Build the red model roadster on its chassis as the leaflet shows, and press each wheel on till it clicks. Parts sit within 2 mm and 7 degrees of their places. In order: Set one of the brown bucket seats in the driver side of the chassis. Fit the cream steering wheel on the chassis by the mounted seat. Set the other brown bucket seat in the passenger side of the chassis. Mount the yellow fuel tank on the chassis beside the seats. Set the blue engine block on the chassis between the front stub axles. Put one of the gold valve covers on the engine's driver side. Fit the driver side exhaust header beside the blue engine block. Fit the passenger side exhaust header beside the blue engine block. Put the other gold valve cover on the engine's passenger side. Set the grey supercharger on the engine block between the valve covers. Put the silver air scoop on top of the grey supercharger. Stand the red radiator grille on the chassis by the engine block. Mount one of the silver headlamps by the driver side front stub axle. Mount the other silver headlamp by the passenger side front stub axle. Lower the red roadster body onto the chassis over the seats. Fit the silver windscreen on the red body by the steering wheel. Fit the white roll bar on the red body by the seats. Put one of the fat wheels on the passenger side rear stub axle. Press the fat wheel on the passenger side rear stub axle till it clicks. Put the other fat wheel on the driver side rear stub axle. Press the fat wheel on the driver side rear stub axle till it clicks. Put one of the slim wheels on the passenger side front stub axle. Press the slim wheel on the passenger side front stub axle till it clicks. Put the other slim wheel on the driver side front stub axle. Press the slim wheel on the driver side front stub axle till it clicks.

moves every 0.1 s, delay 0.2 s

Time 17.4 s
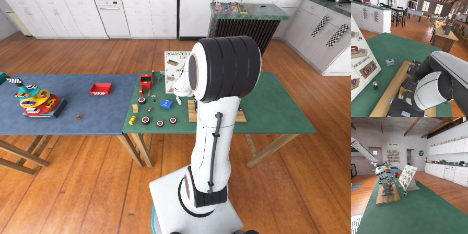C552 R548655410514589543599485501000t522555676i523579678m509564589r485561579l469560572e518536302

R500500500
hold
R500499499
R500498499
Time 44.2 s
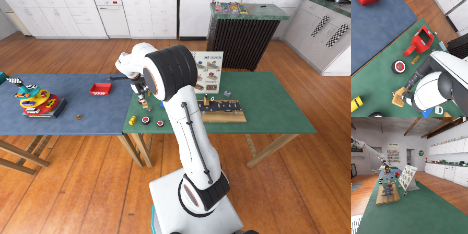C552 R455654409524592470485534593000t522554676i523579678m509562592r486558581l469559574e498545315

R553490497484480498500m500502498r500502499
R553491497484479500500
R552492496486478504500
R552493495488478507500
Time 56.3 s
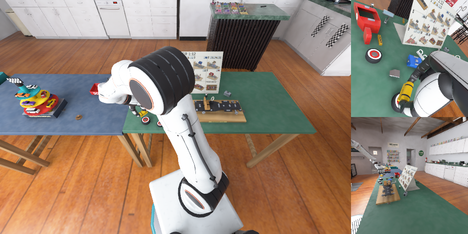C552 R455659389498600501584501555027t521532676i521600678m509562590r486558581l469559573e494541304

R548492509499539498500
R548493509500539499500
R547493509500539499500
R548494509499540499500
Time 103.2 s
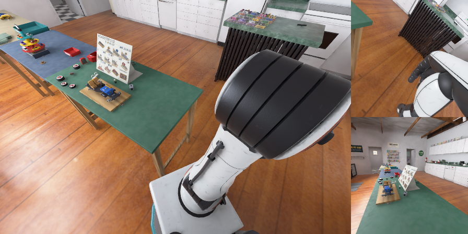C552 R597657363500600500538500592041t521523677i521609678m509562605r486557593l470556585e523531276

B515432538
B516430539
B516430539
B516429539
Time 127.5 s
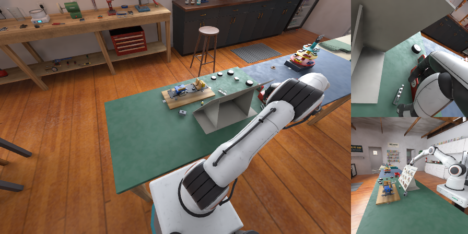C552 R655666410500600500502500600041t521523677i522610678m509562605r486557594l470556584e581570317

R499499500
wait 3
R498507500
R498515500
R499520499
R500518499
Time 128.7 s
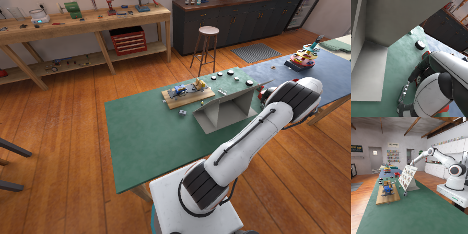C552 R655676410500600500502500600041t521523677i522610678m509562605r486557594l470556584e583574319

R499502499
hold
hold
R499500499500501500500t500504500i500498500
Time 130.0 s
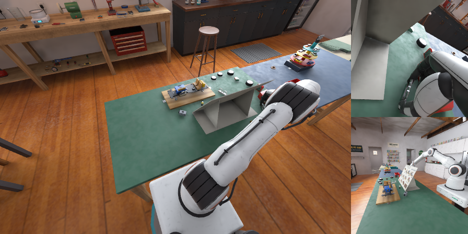C552 R655679410500600500503500600029t521532677i522602678m509562605r486557594l470556584e583574319

R499497500t502518497i502484497r500500496l501500496
R499485501499501500500m500500495r500500496l501501496
R499471504498502500500i502483497m500500495r500500496l501501496
R499455509497504501500t501517496r500501496
R498446515497507503500m500500496r500501496l500501497
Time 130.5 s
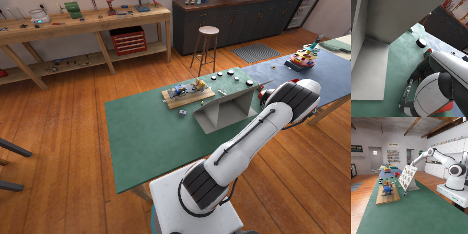C552 R655675410500600499504501600027t522533677i522601678m509561599r486557588l470557579e581572319

R498443523500509506500m500500496r500501496l500501497
R496445528503510508500
R493452534506511511500m500501497r499501497l500501497
R487457540507512513500
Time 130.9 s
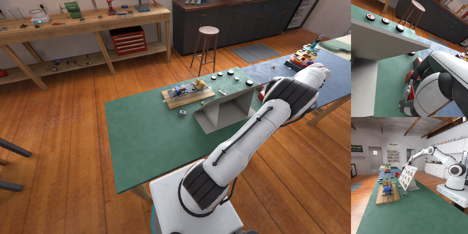C552 R654649420492600499517502598026t522534676i522601678m509561593r486558583l470558575e580572321

R478466542505514515500m500502498r499502498l500501498
R469474542501516515500
R460486538495518512500
R453495533490520509500m500501499r500502499
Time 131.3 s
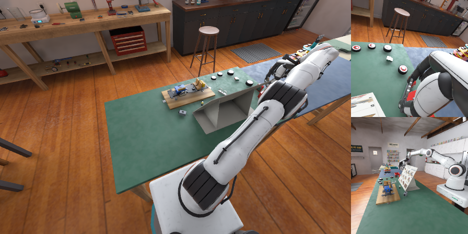C552 R644634438472596509538502593027t522534676i522601678m509563590r486559580l469559572e579580328

R446499526486523508500
R442500518485523507500
R440500511486521505500
R439499506488518504500
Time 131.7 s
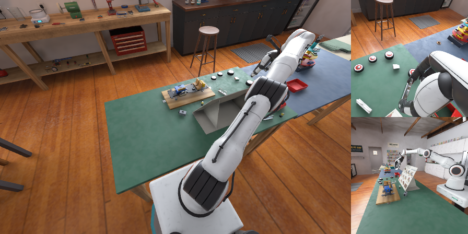C552 R621633450461592503564525573028t522534676i522601678m509564589r486561580l469559572e568577336

R438501505489514503500
R437504506490511501500
R436506507492509500500
R436507506493507499500
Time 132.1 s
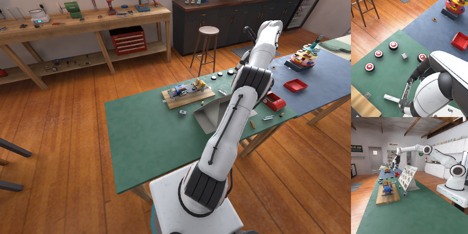C552 R598633453457590500576537553028t522534676i522601678m509564589r486561579l469559572e554569339

R437507506494506497500
R437508506495505496500
R437508505497503495500
R436509504498502495500
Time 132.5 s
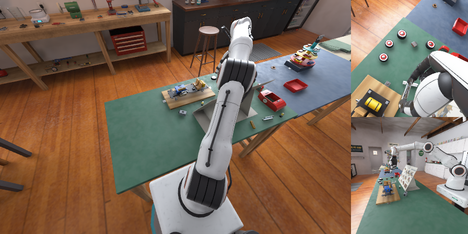C552 R567637457460592496584538539028t522534676i522601678m509564589r486561579l469559572e541565341

R435508503499502494500
R436509502500501494500
R436510500500500493500
R437511498501500492500
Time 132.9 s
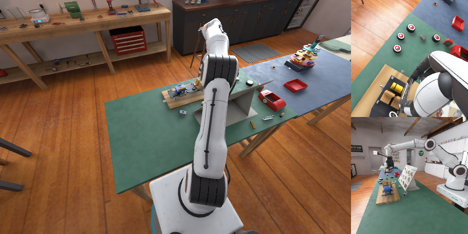C552 R543641458467594496588532535028t522534676i522601678m509564589r486561579l469559572e527563341

R438513494502499491500
R442515491502498490500
R452517489502498488500
R464519489502499488500
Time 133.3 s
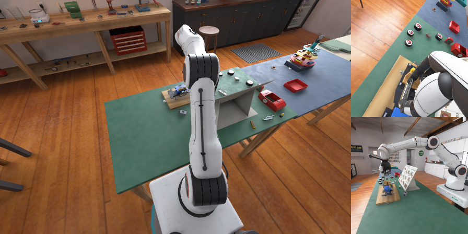C552 R517647458480598498591519536028t522534676i522601678m509564589r486561579l469559572e513562340

R478520490501499489500t500516497i502482496
R490519492500499491500
R498516495
R500513497
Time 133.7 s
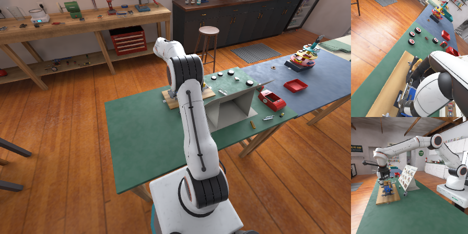C552 R504655454498600501592502538028t521533676i521601678m509564589r486561579l469559572e504564340

R501508499500500500500
R501505499
R500502499
R500501499
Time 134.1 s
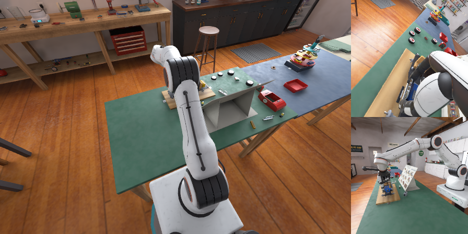C552 R504661453500600500592500538028t521533677i521601678m509564589r486561579l469559572e503565341

hold
hold
hold
hold
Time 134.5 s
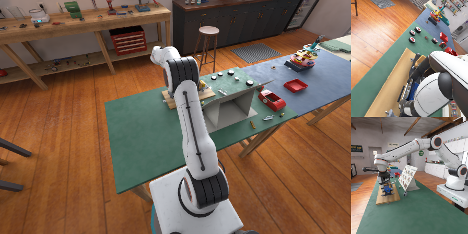C552 R504661453500600500592500538028t521533677i521601678m509564589r486561579l469559572e503565341

R501499499
R502499499
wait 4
R500500498
R500501498501501499500
R500502499
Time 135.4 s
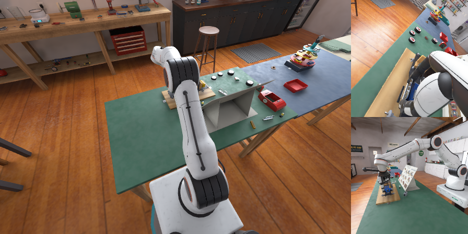C552 R504662453500600500592500538028t521533677i521601678m509564589r486561579l469559572e503565341

R500503499500500500500
R500504499
R501504499
R501504499
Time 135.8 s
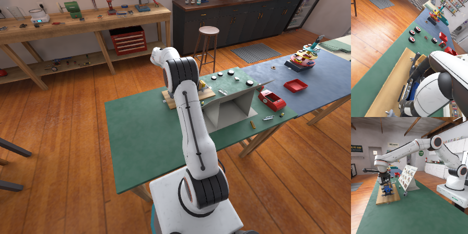C552 R504663453501600501592499538028t521533677i521601678m509564589r486561579l469559572e503566341

R501503499t502517496i502483496
R500503499
R500503499
hold
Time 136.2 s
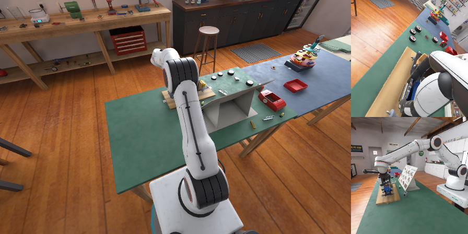C552 R504665453501600501593499538028t521533676i521600678m509564589r486561579l469559572e503566342

hold
R501500499t501509499i501492499
R500498499t500501500i500500501
R500498499t500499500i500501500
Rt500499500i500501500
Rt500498500i500501499
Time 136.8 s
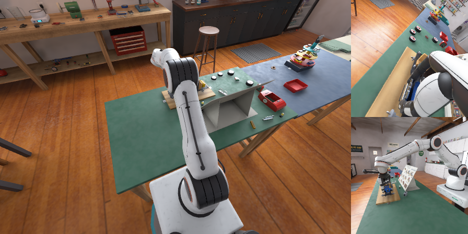C552 R504664453501600501593499538031t521531677i521602678m509564589r486561579l469559572e503566342

Rt500497500i500502500
Rt500492500i500508500m500498506r500497504l501498505
Ri500506500m500499508r500495505l500498505
Rt501496500m500500508r500498508l501498508
R501494499m500500508r500499505l501499506
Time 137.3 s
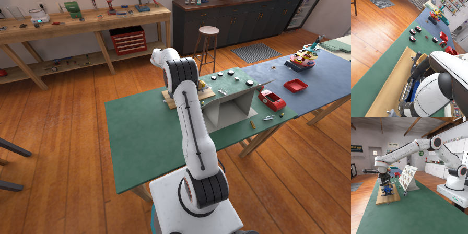C552 R504664453501600501593499538038t520526677i521608678m509563593r486559582l469558575e503566342

R501482499m500499507r500500504l500500504
R503472498500500501500m500499506r500500503l500500502
R510470496499500504500r500500503l500500502
R520471493496500508500t500497500i500503500r500500503l501500502
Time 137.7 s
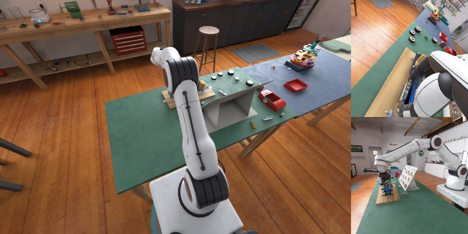C552 R504660453500600501593499538041t521523677i521609678m509562603r486557589l469557581e504564340

R532467487493497512500r500500503
R540461481492493513500l501499501
R542458473492489511500
R539459467492486508500r500500501
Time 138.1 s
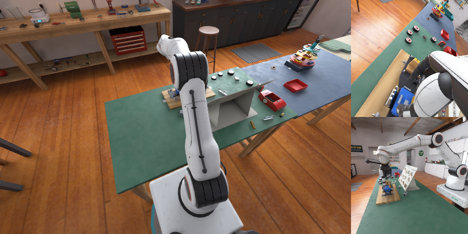C552 R516644447485599492589517542045t521521677i521612678m509562605r486557593l470556584e514555333

R537461463491483506500l500500501
R536464460491482504500
R535468458492482504500
R535470455493483504500
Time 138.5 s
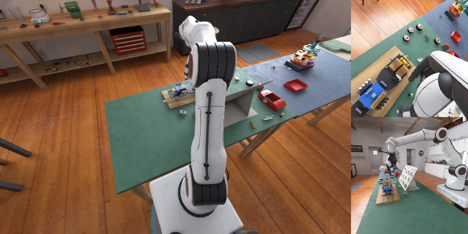C552 R530629433480595478577530557045t521521677i521612678m509562605r486557594l470556585e523544320

R536472452494484506500
R536474451495486508500
R537475450497489510500
R537476450500492513500
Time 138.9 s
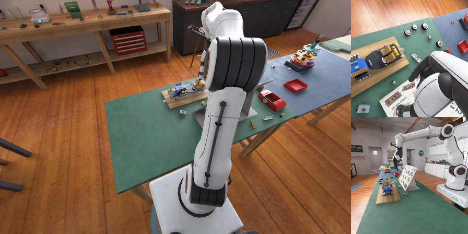C552 R546616413480591465558540571045t521521677i521612678m509562605r486557594l469556585e528537305

R539476448505496517500
R542476451509501518500
R545477458513507518500
R547481466515510517500
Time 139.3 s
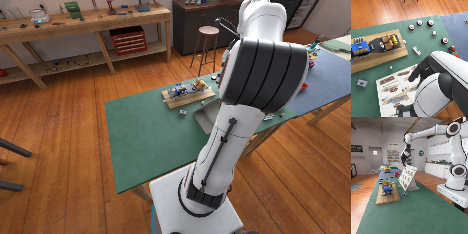C552 R563604389461587469540547579045t521521677i521612678m509562605r486557594l469556585e530533289

R552489470516512513500
R558499473516512507500
R555515476512508498500
R549530479506502490500
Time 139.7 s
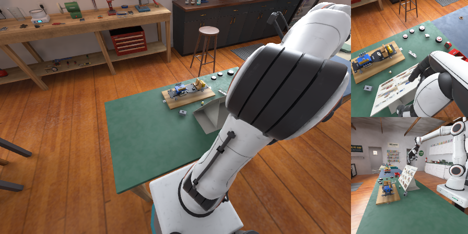C552 R581599378442582494543536583045t521521677i521612678m509562605r486557594l469556585e532532282

R540542484501495485500
R534549488498490482500
R529555492496485479500
R526557496495481478500
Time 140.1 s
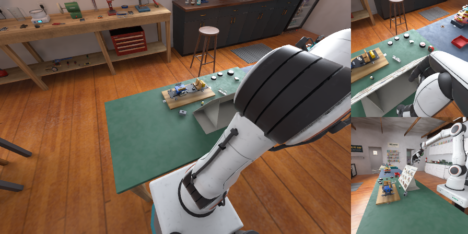C552 R603613371455589501546522586045t521521677i521612678m509562605r486557594l469556585e536533284

R522558501497478479500
R520559506499476482500
R518561510503477486500
R516560513507481490500
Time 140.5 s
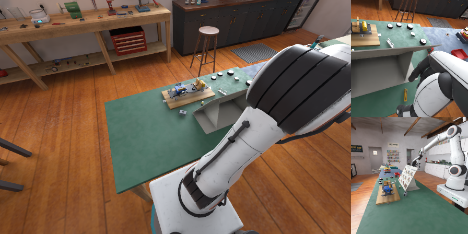C552 R617641369487598487520515597045t521521677i521612678m509562605r486557594l469556585e545536290

R513554511509487493500
R510546508508492496500
R506534505506496498500
R503523503504498498500
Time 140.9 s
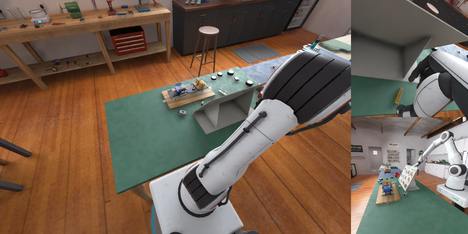C552 R624662374498600495500505600045t521521677i521612678m509562605r486557594l469556585e558542297

R499512501
R498505501501500499500
hold
hold
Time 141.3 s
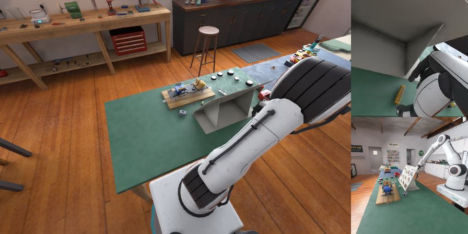C552 R626671375500600500498500600045t521521677i521612678m509562605r486557594l469556585e562544299

R499499500
hold
hold
R497499500
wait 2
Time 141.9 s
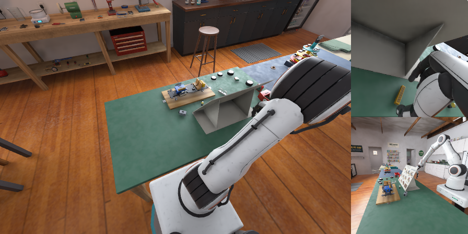C552 R626671375500600500498500600045t521521677i521612678m509562605r486557594l469556585e562544299

hold
R501505500500500506500
R503510501500500512500
R504514501500500514500
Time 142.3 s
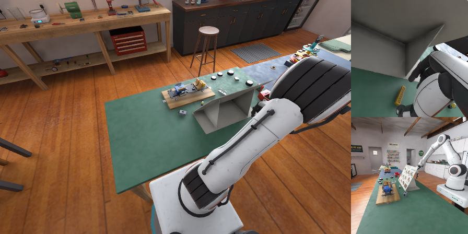C552 R625671376497600500498500600045t522521677i521612678m509562605r486557594l469556585e563545299

R503513500500500512500
R501510500500500508500
R500507500
R499505500
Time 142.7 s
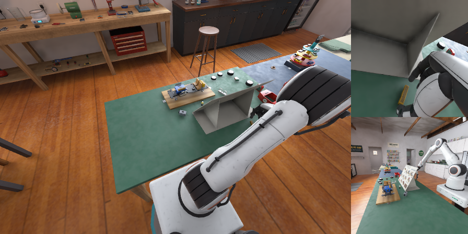C552 R626677376481598499497500600045t521521677i521612678m509562605r486557594l469556585e573553302

R499505499
hold
hold
R499500500
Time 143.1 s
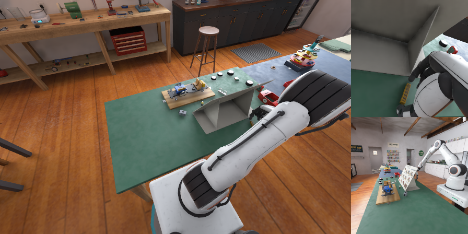C552 R626679376479598499498500600045t522521676i521612678m509562605r486557594l469556585e574554303

hold
Rt499504500i500497500
Rt499506500i500495500
R499499500501501499500
Rt500505500i500495500
Rt500504500i500496500
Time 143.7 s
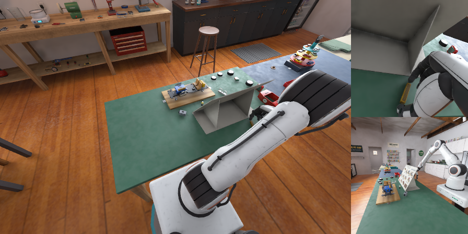C552 R626679376480598500498500600039t521524677i521608678m509562605r486557594l469556585e574554303

Rt500504500i500496500
Rt500505500i500496500
Rt500501500i500501500
Rt501506499i501494499m500500499r500500498l501500498
Rt501513498i502487498m500500495r500500496l501500496
Rt501518497i502482497r500500496
